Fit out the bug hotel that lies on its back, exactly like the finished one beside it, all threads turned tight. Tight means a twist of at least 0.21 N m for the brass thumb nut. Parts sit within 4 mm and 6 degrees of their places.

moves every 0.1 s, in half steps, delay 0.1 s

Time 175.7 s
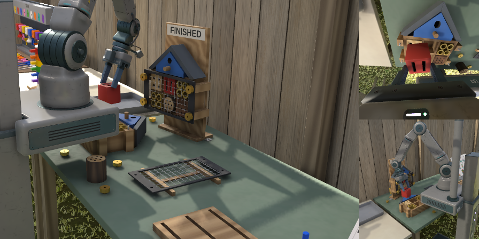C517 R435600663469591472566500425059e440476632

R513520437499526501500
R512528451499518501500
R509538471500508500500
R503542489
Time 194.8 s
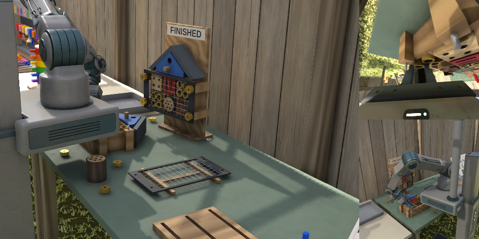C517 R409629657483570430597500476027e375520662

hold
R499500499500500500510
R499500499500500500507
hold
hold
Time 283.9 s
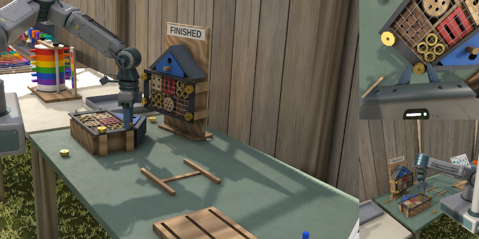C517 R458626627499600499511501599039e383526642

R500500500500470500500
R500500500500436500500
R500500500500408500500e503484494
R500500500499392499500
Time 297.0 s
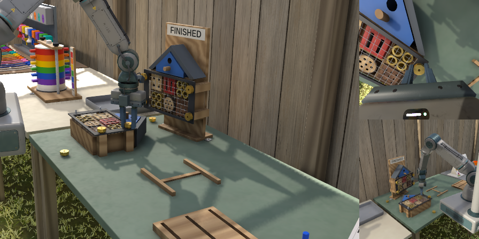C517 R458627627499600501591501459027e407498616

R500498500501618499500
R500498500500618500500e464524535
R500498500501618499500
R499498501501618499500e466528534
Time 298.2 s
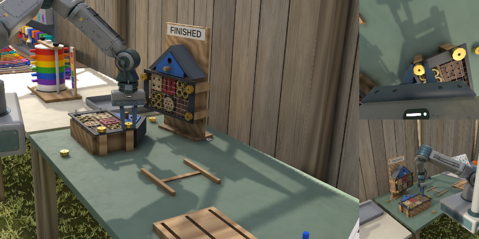C517 R458628626500600499401500490027e389515636

R500498503500618497500e481530517
R499498501500618497500
R499498501500616497500e482526513
R499498501500616497500
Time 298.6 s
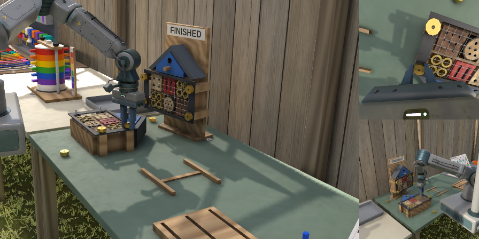C517 R458628627499600499428500569027e386521640

R500498500500608497500e485520511
R500498500500594497500
R500498500500560497500
R500498500500524500500
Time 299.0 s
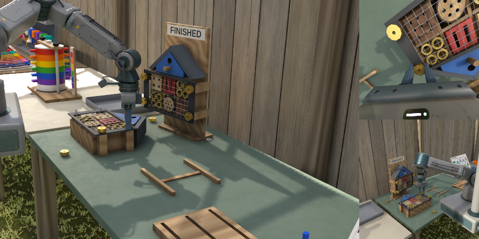C517 R458628627499600499498501600027e384526642

R500498500500506500500
hold
R500498500500500500512
hold
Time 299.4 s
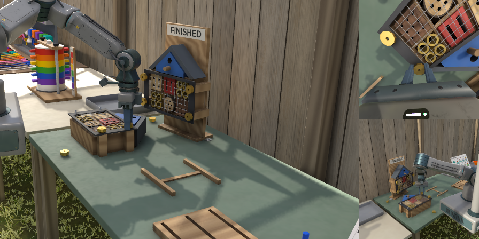C517 R458628627499600499509501600027e383526642

hold
hold
R500500500500498500500
R499500499500470500500e500500500
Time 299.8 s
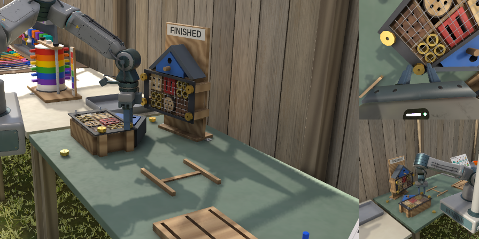C517 R458627627499600499509501600039e383526642

R499500499500436500500
R501500499499408499500
R501498499497392500500e506480492
R500500500499384501500
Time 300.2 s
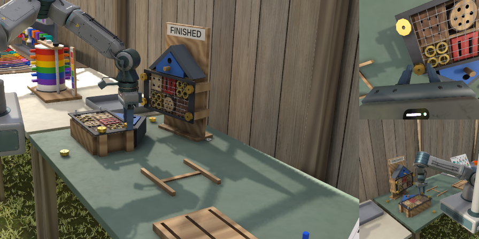C517 R458628627500600499459501591039e384523641

R500500500499382501500e512478489
R501500499500384500500
R500500500500384500500e513474485
R500500500500382500500
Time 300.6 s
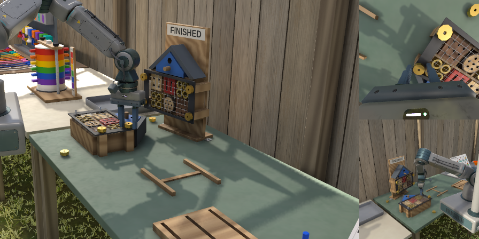C517 R458627627501600499404501528039e386518638

R500500500499382501500e518472481
R500498500499384501500
R500500500499384501500e524472479
R501498499500384500500
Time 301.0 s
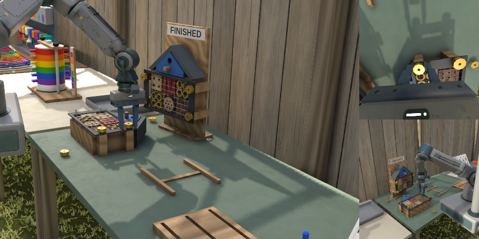C517 R458627627501600500417501445039e390512634

R501500499500382500500e524472476
R500500500500382500500
R499500501497384500500
R499500499497384500500e527474470
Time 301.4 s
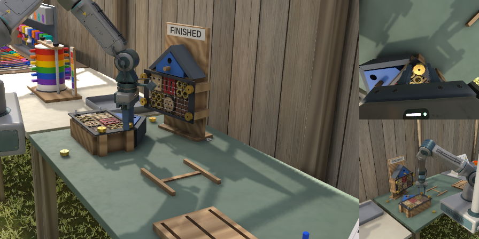C517 R458627627501600501489501401039e396506629

R499500499499384501500
R501500499499384501500e531478469
R501500499500384500500
R500500500500384500500e530482468
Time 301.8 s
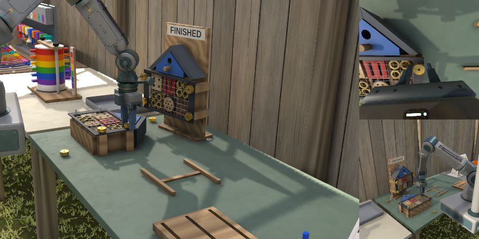C517 R458628627500600501568500427039e402501622

R499498499499384501500
R499500499499382501500
R500500500500382500500e531488466
R500500500500384500500
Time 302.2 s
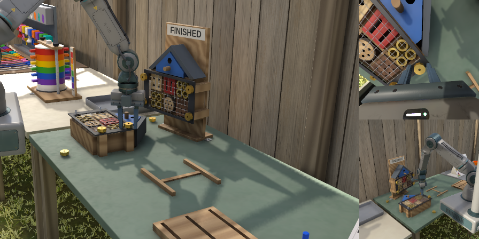C517 R458628627499600501600501505039e409497614

R500500500499384501500
R500500500499384501500
R501500499500386500500e524494470
R499500499500394500500
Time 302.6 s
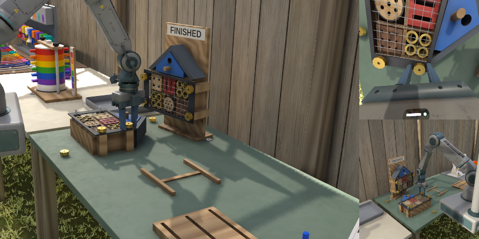C517 R458627627499600499561501579039e415495607

R499500499500408500500
R500500500500440500500
hold
hold
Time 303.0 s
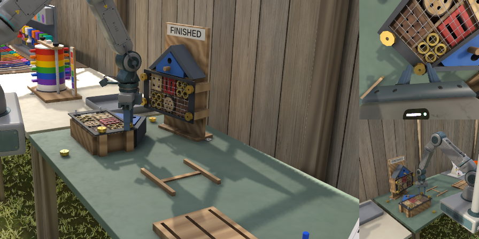C517 R458627627499600499509501600039e419494602

hold
R501500499500500500481
hold
hold
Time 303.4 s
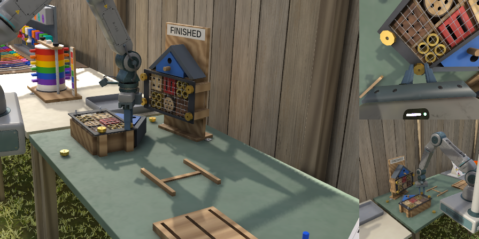C517 R458627627499600499509501600027e419494602

hold
R499500499500504500500
R499500499500530500490
R499500499500564500500
R499500499500592500500e477504529
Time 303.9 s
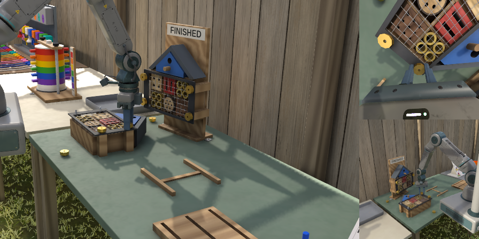C517 R458627627499600499524501597027e419494602

R499500499500610500500
R499500499501616499500
R500500500501618499500e470508535
R500500500501618499500
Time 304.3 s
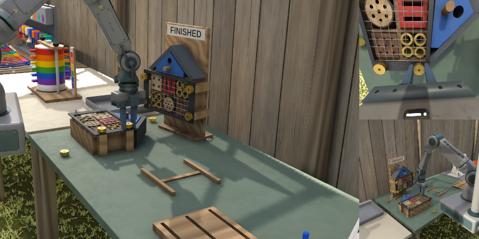C517 R458628627499600500586501551027e414495608

R500500500501618499500
R500498500501616499500e467514535
R500498500501616499500
R500498500501618499500
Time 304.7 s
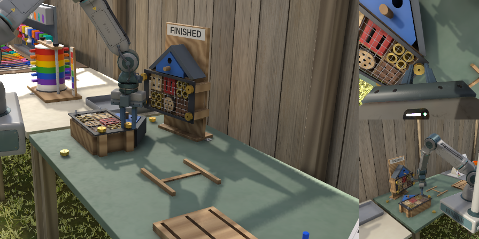C517 R458628627499600501594501467027e408498616

R500498500501618499500e466520536
R500498500501616499500
R500498500501616499500
R500498500501616499500e467524532
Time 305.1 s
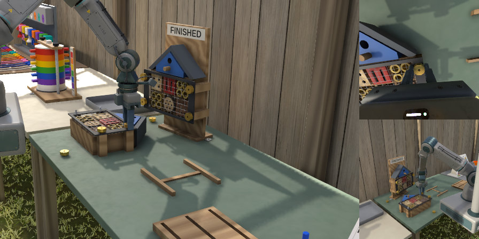C517 R458628627500600501535501406027e401502624

R500498500501616499500
R500498500501618499500
R500498500501618499500e469528528
R500498500501616499500
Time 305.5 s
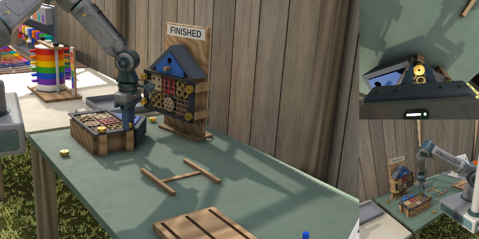C517 R458628627500600500451500413027e395508630

R499498501501616499500
R499498501500618497500e475528523
R499498501500618497500
R499498501500616497500e478530520
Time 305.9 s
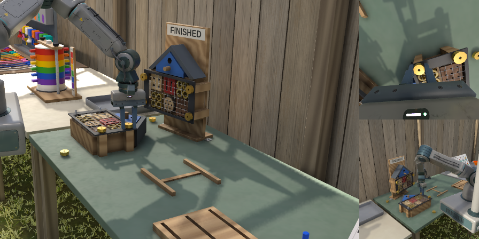C517 R458628627500600499402500481027e390514636

R499498501500616497500
R499498501500618497500e479528516
R499498501500618497500
R499498501500616497500e482524513
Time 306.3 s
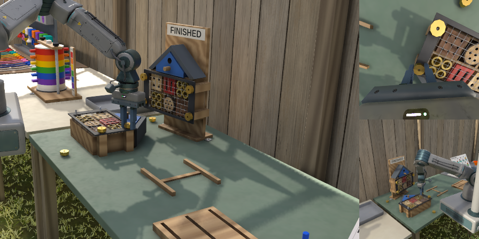C517 R458628627499600499422500562027e386521639

R499498501500616497500
R499498501500608497500e485522511
R499498501500594497500
R499498501500560497500
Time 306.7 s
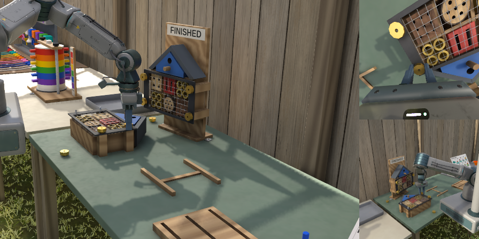C517 R458628627499600499492501600027e384526642

R499498501500524500500
hold
R499498501500500500500
R500500500
hold
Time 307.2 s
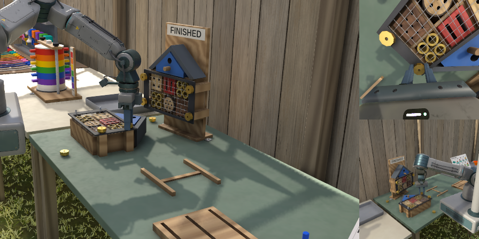C517 R458628627499600499511501599027e383527642

hold
hold
R500500500500500500500
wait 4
R500500500500498500512
hold
hold
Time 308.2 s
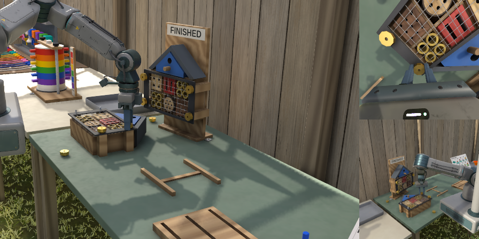C517 R458628627499600499511501599032e383527642

R500500497500500500500
R500500497500484500500
R499498499500452500500
R500498500499422501500e504490496
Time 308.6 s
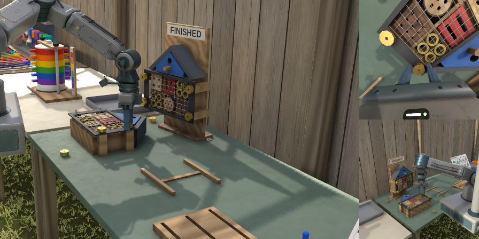C517 R458628627499600499506501600039e383526642

R500498500499402501500
R500502500499392499500
R499500499500388500500e509476489
R500498497499388501500
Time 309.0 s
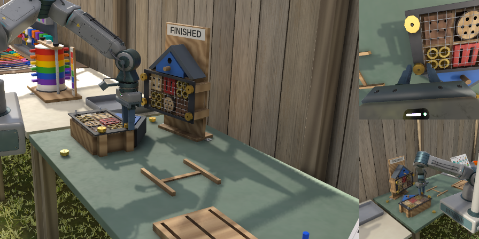C517 R458628627500600499443501582039e385522640

R503500500500388500500e513478488
R501500501500388500500
R500500500500388500500
R500498500499388501500e516472482
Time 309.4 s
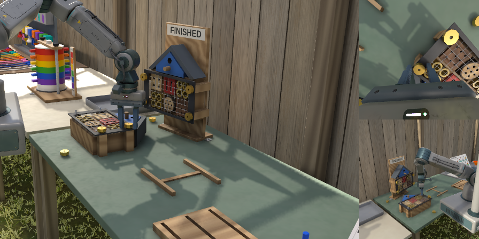C517 R458628627501600499401501513039e388517638

R500500500499390501500
R500500500500390500500e519474480
R501500499500388500500
R500500497499388499500
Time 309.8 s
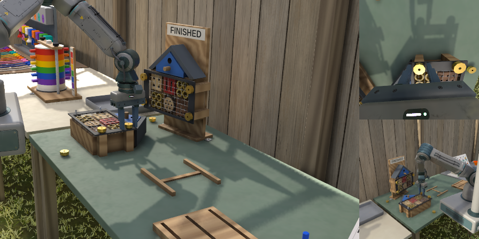C517 R458628627501600500423501436039e392511633

R500500500500388500500e524474476
R500500500499390501500
R500500500499390501500
R500500500500394500500
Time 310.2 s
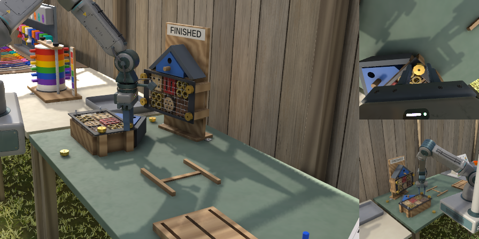C517 R458628627501600501495501400039e397506628

R499500499500404500500
R499500499499428499500e515488484
R500498500500464500500
hold
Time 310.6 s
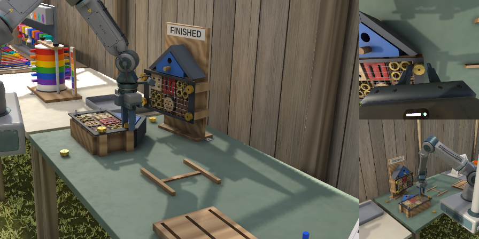C517 R458628627500600501560501420039e402501622

hold
hold
R500500500499500499481
hold
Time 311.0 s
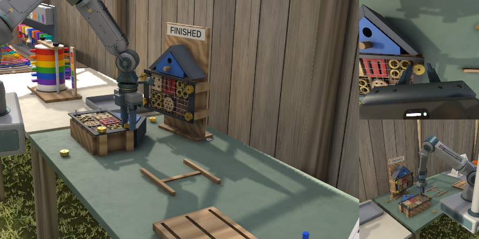C517 R458628627500600502563501422039e403501622

hold
hold
R500500500500516500500
R500500500500550500500
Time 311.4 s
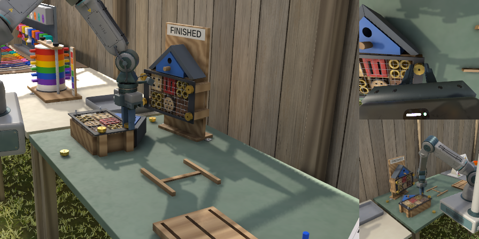C517 R458628627500600501563501422027e402501622

R500500500500582500490
R500500500501600501500e473524530
R500500500503610500500
R500500500501614499500
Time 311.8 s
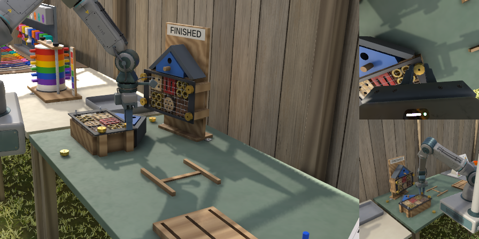C517 R458628627501600501515500401027e398504626

R500500500501614499500e472528528
R500500500501614499500
R500500500501610499500
R500500500501598499500e479526522
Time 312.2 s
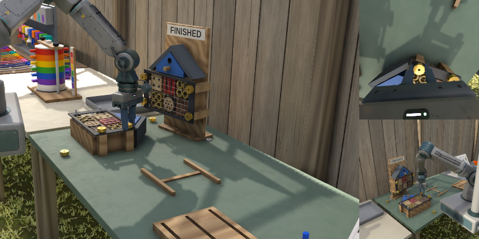C517 R458628627501600499436500423027e393510632

R500500500501578499500
R500500500501554499500
R500500500501538499500
R500500500501532499500
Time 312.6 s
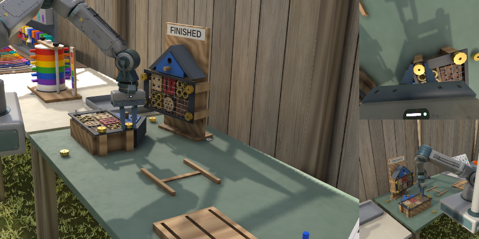C517 R458628627500600499404500471027e390515636

R500500500500530497500
R500500500500530497500e490508507
R500500500501526499500
R500500500501520499500
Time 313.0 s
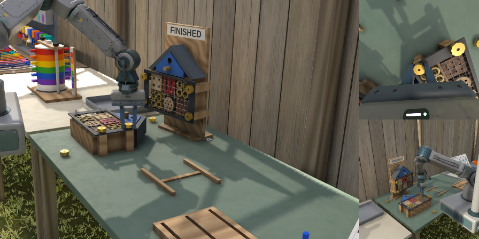C517 R458628627500600499400500494027e389516637

R500500500500498500500
hold
hold
hold
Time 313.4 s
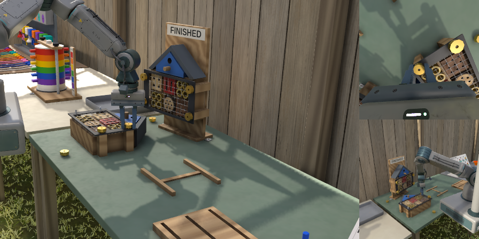C517 R458628627500600499400500498027e389516637

hold
R500500500500508500500
R500500500500520500500
R500500500500528500500
R500500500500528500500
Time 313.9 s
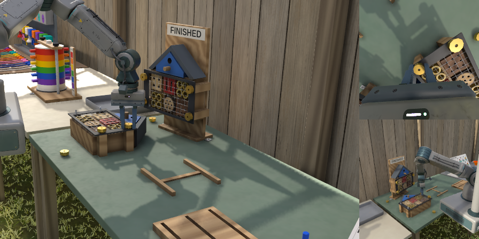C517 R458628627500600499400500503027e389517637

R500500500500528500500
R500500500500528500500
R500500500500520500500e494508505
hold
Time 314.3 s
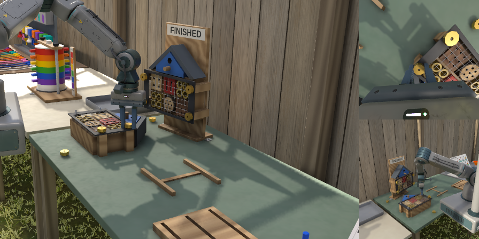C517 R458628627499600499402500521027e388518638

hold
R499500499500504500513
hold
hold
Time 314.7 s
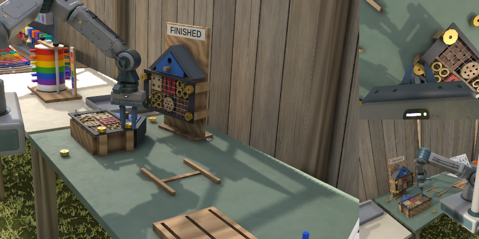C517 R458628627499600499403499524038e388518638

R501500499
R501498499
R500490500
R500476500
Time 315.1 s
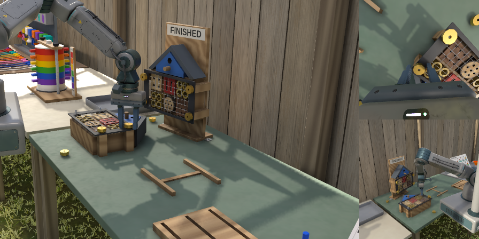C517 R458628627499600499403499525040e388518638

R500456500
R500440500
R494436497500498500500e474464489
R488444495500496500500
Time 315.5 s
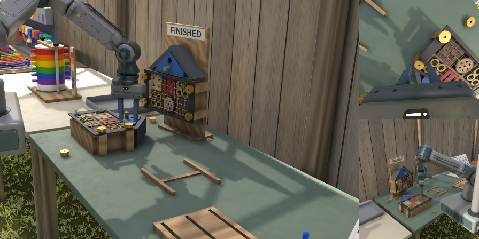C517 R458619627499600499403499525040e385513636

R472462493500488500500
R458480489500478500507
R444496483500470500500
R434506481500466500500e460468485
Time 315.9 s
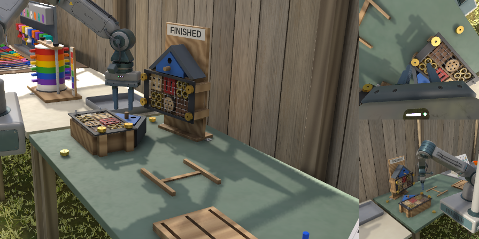C517 R452611625500600499401500516047e379505633

R429514481500464500500e460470485
R426518481500462500500e464472484
R427522479500464500500
R427526479500464500500
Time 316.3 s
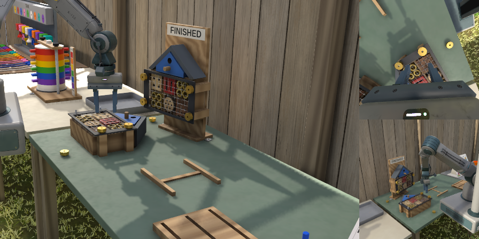C517 R437613621500600499401500490047e370498630

R427530479499464501500
R426532481499464501500e482486489
R427538482501464501500e486492494
R429544481501464501500e494500500
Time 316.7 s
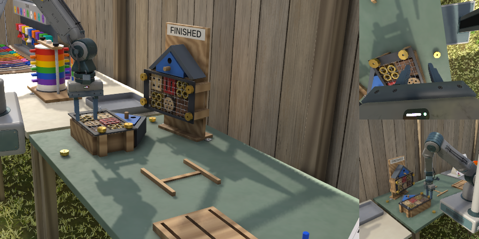C517 R422619617500600499407500464047e366493627

R437552481500468500500e499516511
R448558485500472500500e500534527
R467558490500482500500e500548535
R485550495500492500500e501552534
